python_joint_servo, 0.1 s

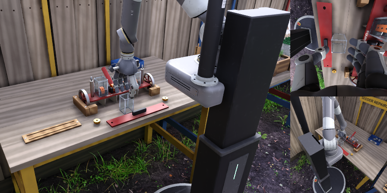R joints -59 39 -31 130 45 28 -27, 399 204 120, 0 0 -100, 100 9 0, 59, tips 0 -42 176, 30 40 178, 0 41 178, -30 40 178. Torso joints 898. Base. Camera -634 756 719, 74 -48 -47, -52 -85 4
arm.servo_j([-1.036, 0.675, -0.540, 2.269, 0.781, 0.487, -0.479])
arm.gripper.move(0.059)
arm.move_thumb(0.000, -0.042, 0.176)
arm.move_index(0.030, 0.040, 0.178)
arm.move_middle(0.000, 0.041, 0.178)
arm.move_ring(-0.030, 0.040, 0.178)
torso.move(0.898)
base.move(0.000, 0.000, 0.000)

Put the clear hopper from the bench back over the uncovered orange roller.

arm.servo_j([-0.997, 0.718, -0.492, 2.259, 0.863, 0.444, -0.532])
arm.gripper.move(0.066)
arm.move_thumb(0.000, -0.045, 0.176)
arm.move_index(0.030, 0.043, 0.178)
arm.move_middle(0.000, 0.044, 0.178)
arm.move_ring(-0.030, 0.044, 0.178)
torso.move(0.899)
